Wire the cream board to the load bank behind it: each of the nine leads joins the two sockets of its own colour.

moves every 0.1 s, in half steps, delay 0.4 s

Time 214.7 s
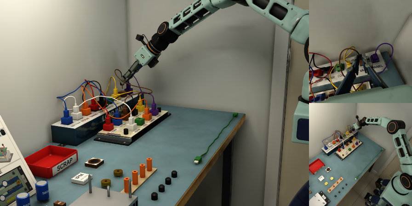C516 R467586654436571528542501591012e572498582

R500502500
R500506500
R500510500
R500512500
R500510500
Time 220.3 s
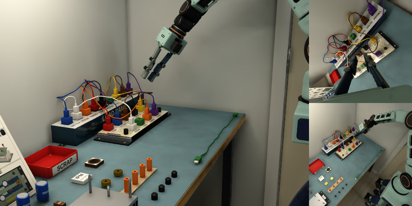C516 R497575607446584494573550547026e588467564

R559524389454526480500
R559528389456524478500
R557530393457522477500
R556536392459522476500
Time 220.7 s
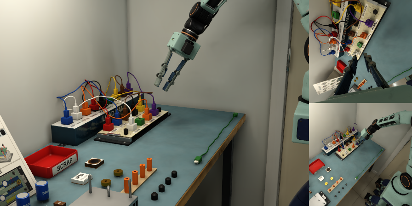C516 R508578586452585478584551518026e592462557

R554544396461524475500
R552550400461522472500
R548558405461520472500
R539566417465520474500
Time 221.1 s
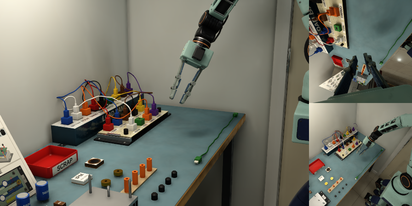C516 R521585563460582459592538487026e592460554

R532568430472516476500
R522562450481510482500
R513548467489506489500
R506530485494504495500
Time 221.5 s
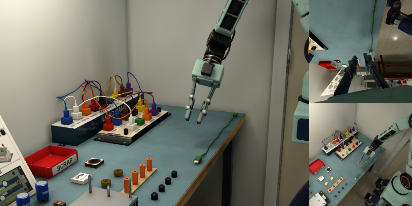C516 R531597542468575443592512464026e587466560

R502516493
hold
hold
hold
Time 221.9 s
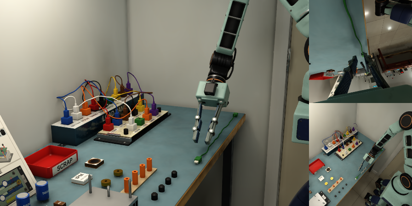C516 R534608534471572437591499458026e581474568

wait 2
R498502491
R495502481
R493506468499500498500
R490510460
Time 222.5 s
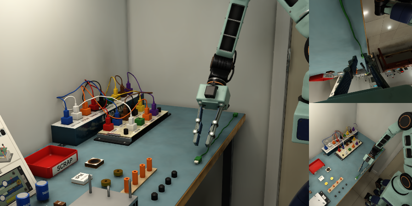C516 R534609534471572437591499458026e581475568

R488518459498500501500
R488524461
R492524473
R496520485
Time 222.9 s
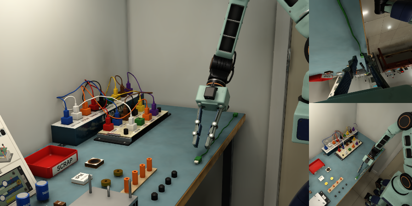C516 R533610528472572436591499458026e578476568

R498512494
hold
R500506497499500498490
R500506497499500498490
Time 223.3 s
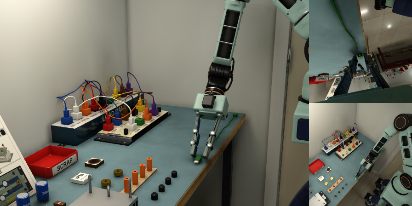C516 R531615521471571436591499458025e575481571

R500506497500500500490
R502506496500500497479
R505504496500500497500
hold
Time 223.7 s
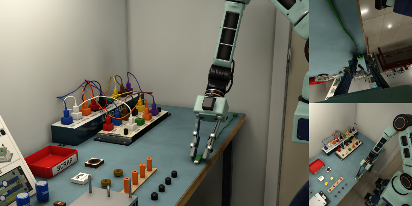C516 R530615521470571436591500458021e575481571

hold
hold
hold
hold
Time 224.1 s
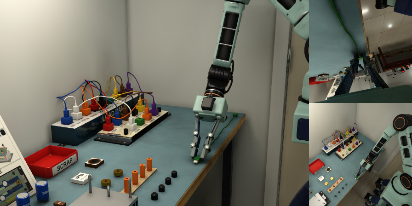C516 R530615521470571436590500457016e576481571

R503484500503498500500
R502458509508494504500
R499426518518488514500
R497406525528484524500
R495394529534480527500
R490388533538476529500
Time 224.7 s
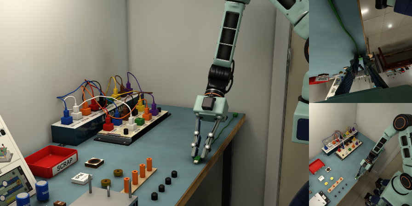C516 R531611522470572438591502459016e578476568

R484386538539474528500
R480390543541472527500
R470398553542472526500
R459412562543474523500
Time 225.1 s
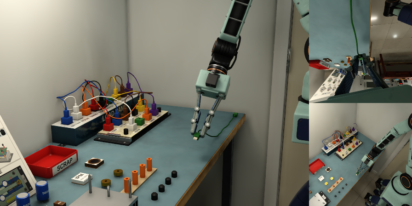C516 R529589528463580452593528476016e594456545

R445442573541474521500
R432470582544472522500
R426494587545472519500
R424504588548474516500
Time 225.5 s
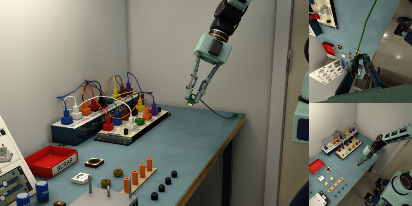C516 R523567539456585470587548507016e608448524

R427510592548474516500
R432512592548474513500
R436518594549476511500
R439528592550476509500
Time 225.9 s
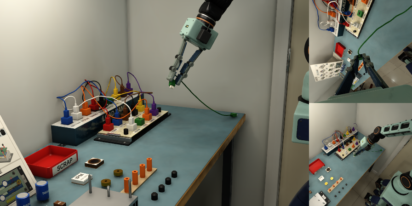C516 R510563556450585486577551538016e604450530

R448556580550476509500
R460584566550476507500
R474600545549478505500
R484602522544482504500e451564578
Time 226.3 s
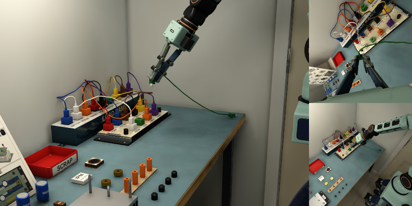C516 R495566576443582506562538568016e595455542

R493588508531486501500e450558553
R497570500518492501500e461548538
R502546499509498498500e477532525
R502526499e488518514
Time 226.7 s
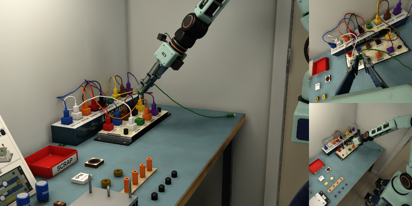C516 R488585588438574524547511588016e585467561

R503510500500500500500e495506504
Re498502501
R500500500
hold
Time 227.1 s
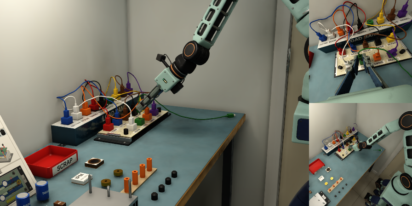C516 R487598589436571530543500590016e579474567

hold
hold
hold
R500504500
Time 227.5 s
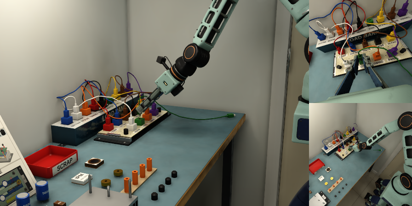C516 R487598589436571530542500591016e579475567

R500510500
R500512500
R500510500
R500510500
R502510499500498497500
R502512499
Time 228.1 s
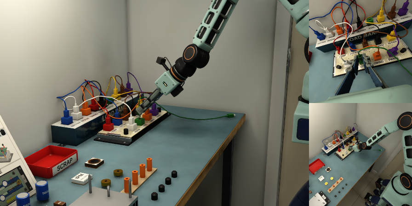C516 R487600589436571530543500590016e578476568

R502516499498500497500
R503520498
R503522498496500495500
R505526496
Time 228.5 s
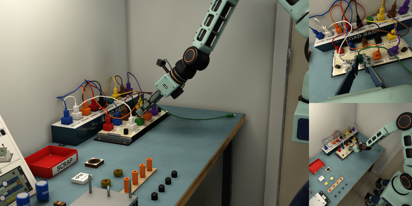C516 R487601589436571530542499591016e577477568

R505526496497500492500
R506526495
R506532495495500491500
R498502501500500500500
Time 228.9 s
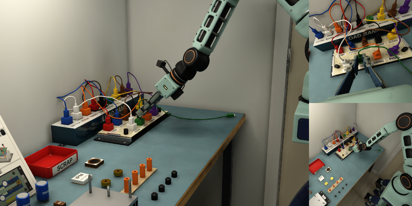C516 R487603589436571530542500591016e577478569

R500502500498500497500
hold
hold
R502504499500500500500
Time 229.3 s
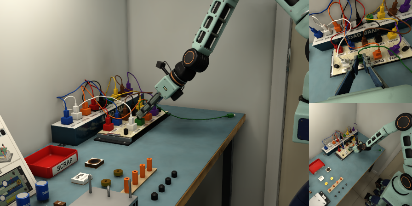C516 R487603589436571530542500591016e577478569

hold
R502502499
R502500499
R502496499
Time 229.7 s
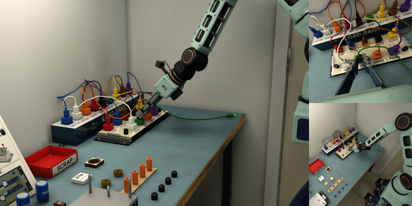C516 R487603589437572529542500591016e576477568

hold
hold
R502496499500500500510
hold
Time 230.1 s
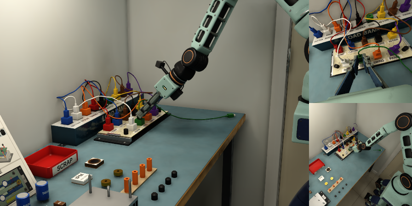C516 R487603589437572530542500591016e577477568

hold
hold
R502494499
R511480494
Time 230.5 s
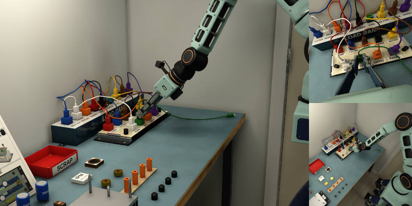C516 R487602589437572529542500591024e577477568

R524462492502498496500
R535442490505496484500
R537432489506494475500
R528442494507494477500
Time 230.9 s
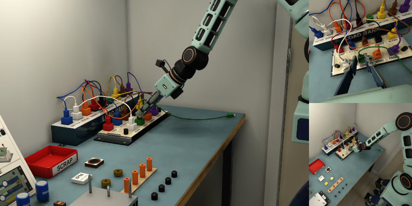C516 R488600589437572529542500591026e578475566

R520462503505494481500
R515472506504496482500
R514472505504496482500
R512470503504496482500
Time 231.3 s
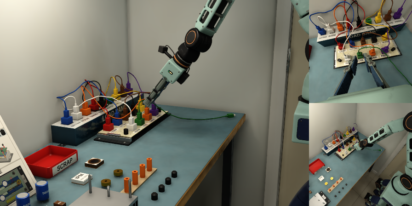C516 R496588587447579530538490592026e581461547

R530472512506492475500
R556478530509488463500
R578488543509486453500
R584498547507486450500
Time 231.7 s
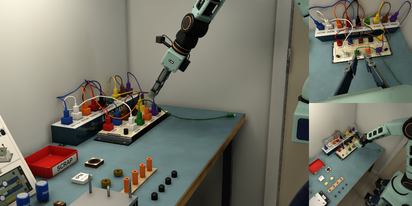C516 R499580588458586530531482593026e577458529

R587506547505484448500
R584512547505484448500
R583516545504484449500
R583522545501482449500
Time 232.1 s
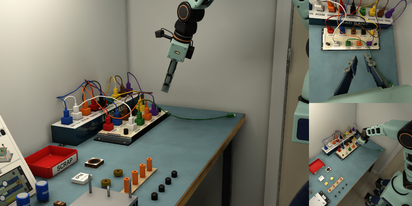C516 R516578596485594531512470595026e572460519

R578530543498484448500
R576538540497484450500
R574548537495484451500
R570556535492484450500
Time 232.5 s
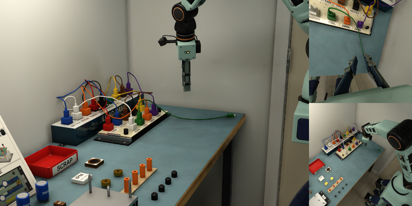C516 R534582606517593532487469594026e563466521

R559562531492486453500
R551568527492488456500
R540566520492490463500
R531558514494492472500
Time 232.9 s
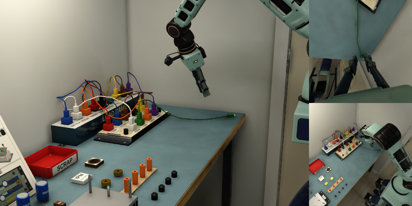C516 R548591613543584532469481593026e550480527

R522542509496496485500
R511524504498498494500
R504510502
R500504500
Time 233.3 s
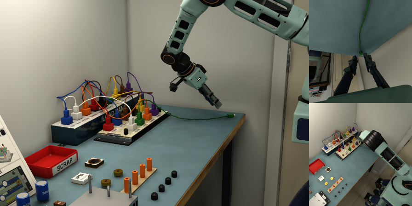C516 R557605617563571531459498591026e539498534

hold
hold
hold
hold
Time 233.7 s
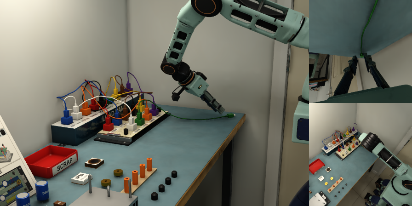C516 R559608618565570531458500591026e538502535

R508500504
R519502511500502500500
R529506518500504500500
R536512520500504500500
R537520519501504502500
R533526517500504503500e497518520
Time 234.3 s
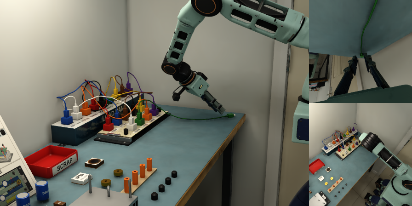C516 R561608620565570530459499591026e538501536

R524526512e497520515
R513522507500502500500
R506512501
hold
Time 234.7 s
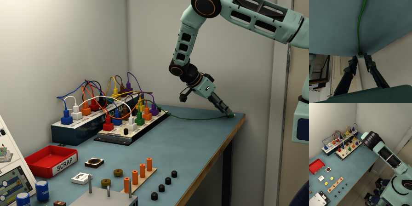C516 R569613624566570528462499592026e538504540

R500504500500500500474
hold
hold
hold
hold
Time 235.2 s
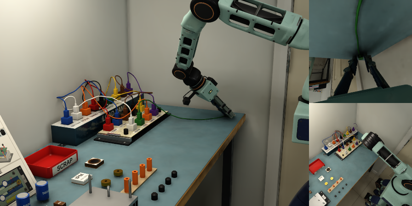C516 R570615624566570527462499593026e538506542

hold
hold
hold
R494484502502500503500
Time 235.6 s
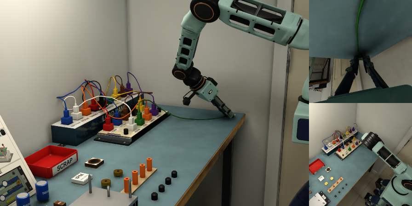C516 R570615624566570527463500593016e538506542

R488460501503500508500
R479430499505502516500
R469412499507506525500
R454402500507510532500
R442400499508510537500
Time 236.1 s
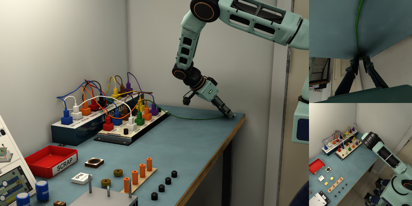C516 R569611624564571528463497593016e539502541

R429406499508510537500
R420416501508512537500e547444482
R410426504506512538500e537458486
R400432504505512539500e532466493
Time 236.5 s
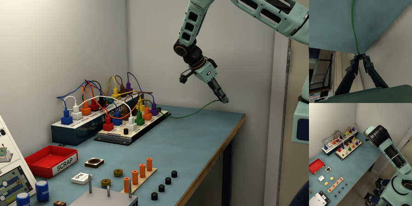C516 R561593624550581529469486594016e551481536

R394444503503512540500e526476501
R388454502503514543500e518486504
R385462505503514543500
R382468505502512542500
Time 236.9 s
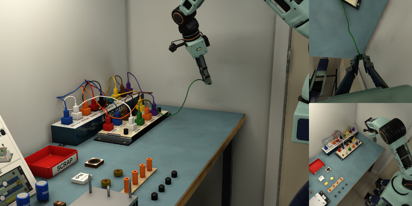C516 R543575624528591531483473595016e560471533

R379476507500512543500
R381484506497514542500
R378492505497514542500
R378498505497512542500
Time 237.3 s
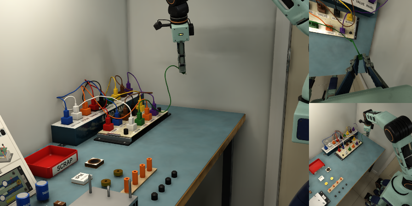C516 R518565625502595531502469595016e562469534

R382508505497512542500
R384518506496512544500
R388536505494510542500e477536533
R396554506493510540500
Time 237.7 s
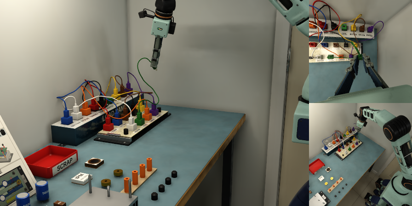C516 R488562626473591531523475594016e560473539

R420574504494508538500
R444586503493508533500
R472578504495506524500
R488564501497502512500
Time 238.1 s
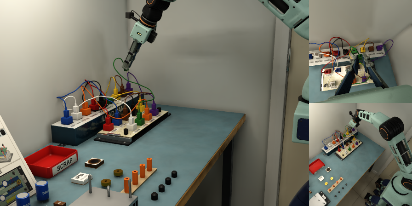C516 R464569627449581530537489592016e555481546

R497542500499500506500
R500526500
R502512499498500501500
hold
